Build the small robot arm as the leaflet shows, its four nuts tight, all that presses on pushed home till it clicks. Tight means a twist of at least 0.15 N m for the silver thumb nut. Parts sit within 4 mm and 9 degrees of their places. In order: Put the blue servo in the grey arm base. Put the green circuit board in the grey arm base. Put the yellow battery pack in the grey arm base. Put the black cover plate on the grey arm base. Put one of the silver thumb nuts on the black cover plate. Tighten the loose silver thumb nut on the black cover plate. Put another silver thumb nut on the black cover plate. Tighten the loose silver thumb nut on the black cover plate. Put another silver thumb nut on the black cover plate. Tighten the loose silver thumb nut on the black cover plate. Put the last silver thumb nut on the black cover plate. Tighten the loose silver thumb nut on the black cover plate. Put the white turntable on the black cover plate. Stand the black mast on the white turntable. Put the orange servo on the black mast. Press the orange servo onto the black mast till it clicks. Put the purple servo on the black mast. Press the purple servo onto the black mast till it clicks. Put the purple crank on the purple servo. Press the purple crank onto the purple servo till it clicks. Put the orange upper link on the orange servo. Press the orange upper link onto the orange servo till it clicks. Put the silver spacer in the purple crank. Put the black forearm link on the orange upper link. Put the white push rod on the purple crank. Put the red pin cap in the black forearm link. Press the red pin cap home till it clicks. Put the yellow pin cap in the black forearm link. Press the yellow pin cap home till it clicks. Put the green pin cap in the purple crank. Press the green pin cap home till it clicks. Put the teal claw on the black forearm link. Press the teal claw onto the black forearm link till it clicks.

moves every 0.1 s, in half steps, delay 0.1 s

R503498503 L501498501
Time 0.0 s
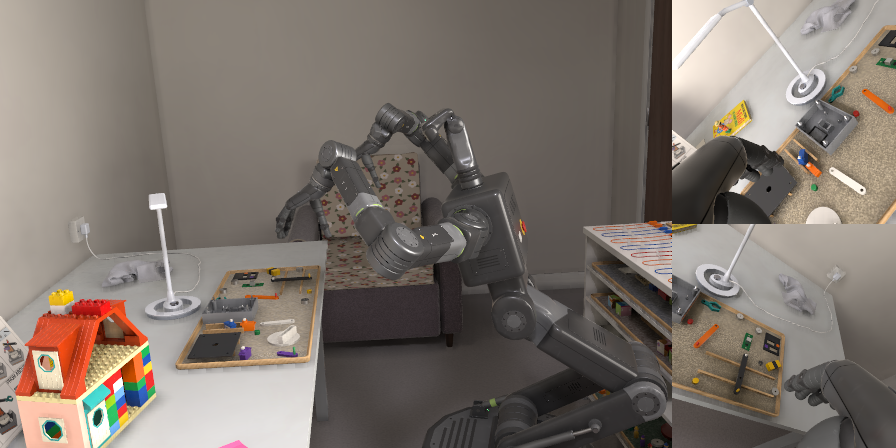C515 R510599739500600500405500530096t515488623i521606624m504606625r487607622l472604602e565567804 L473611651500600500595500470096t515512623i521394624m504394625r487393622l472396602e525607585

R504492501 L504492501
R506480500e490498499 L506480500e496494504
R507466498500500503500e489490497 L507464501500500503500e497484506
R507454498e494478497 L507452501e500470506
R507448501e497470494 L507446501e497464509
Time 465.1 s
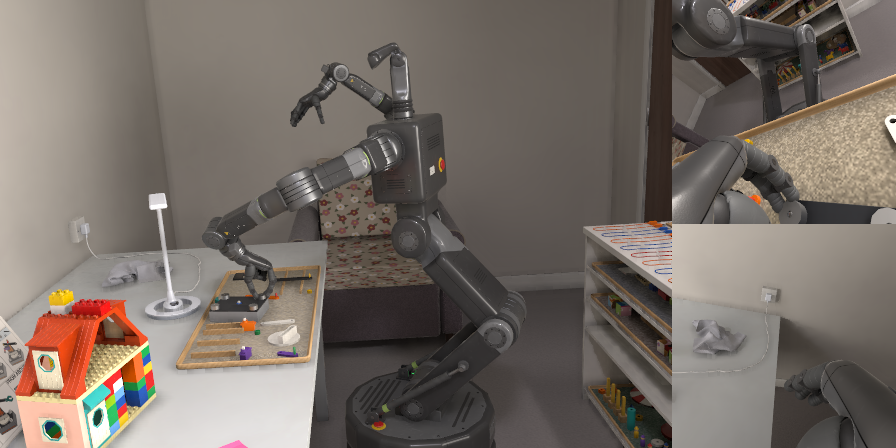C515 R467561867489591460404500528096t515488623i521606624m504606625r487607622l472604602e557562903 L434666695500600500407500463017t515470624i523439625m506439625r490457556l478459551e471585658

L500498503500538500500
L499498501500538500500
L499498501500540500500
L500498503499540501500
L500498503499540501500t497484495i499510497
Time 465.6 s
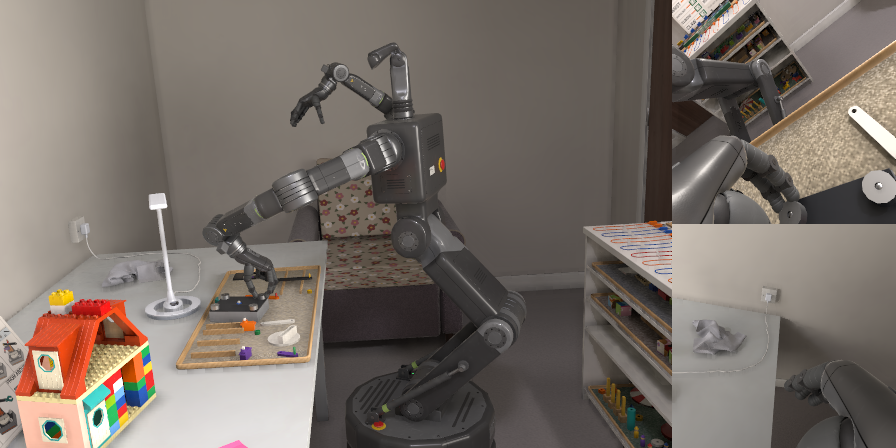C515 R467560867489591460404500528096t515488623i521606624m504606625r487607622l472604602e557562903 L434666695500600500400500496017t515470624i523439625m506439625r490457556l478459551e468586661

L500498503499540501500
L499498501500536500500
L500496503500524500500
hold
L500498503
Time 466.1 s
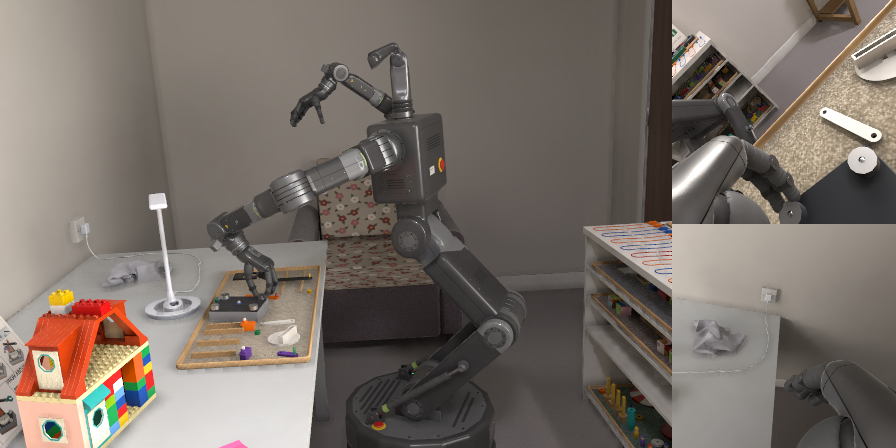C515 R467561867489591460404500528096t515488623i521606624m504606625r487607622l472604602e557562903 L434666695500600500403500523016t514470624i524439625m506439625r490457556l478459551e466586663

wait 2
Lt500492498i499505498m500505498
Lt500499500i500500501m500501500
L499498501t500501500i500499500m500499500
L500498500499492501500t499501500i500499500m500498500
L500500500499464501500t499502499i500498499m500498499
L500500500500432500500t500503500m500498500
L501498499500414500500t501507500i499491499m500491499r500501502l501501503
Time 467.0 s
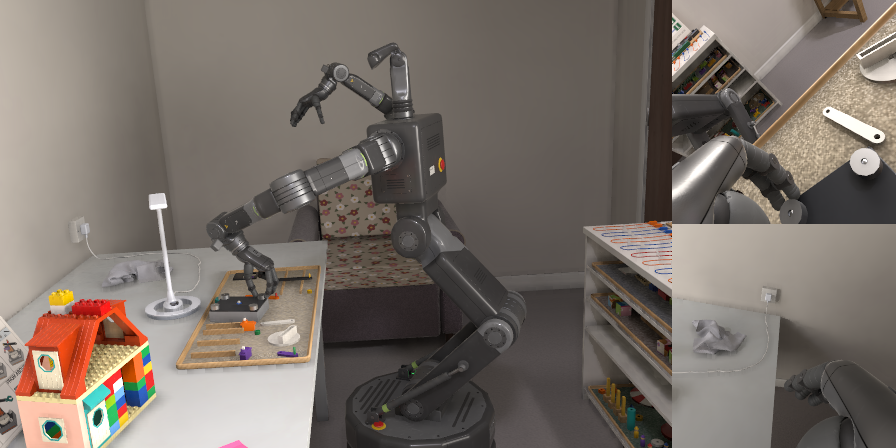C515 R467561867489591460404500528096t515488623i521606624m504606625r487607622l472604602e557562903 L434666695499600500402499520021t514472624i525436626m506436626r490457556l478459551e466587663

L501498499500410500500t501505501i499491500m500492500r500502506l500501503
L501498499500412500500t501503500i499495500m500495500r500501505l501502506e530480471
L501498499501412501500l500501503
L501496499501412501500r500500502
L503498500500412500500i500501500r500500502l500500502
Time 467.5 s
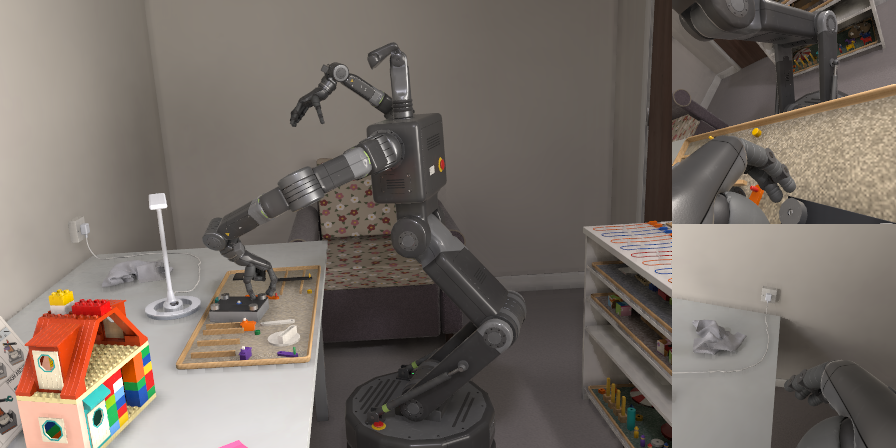C515 R467560867489591460404500528096t515488623i521606624m504606625r487607622l472604602e557562903 L434666695500600499419499442035t515478624i523428625m506428625r490459562l478461556e473584656

L501498501500412500500r500500502
L503498500501412501500r500500502
L503498500501412501500r500500502l501500502
L503498500501412501500
L501498501500412500500r500501501
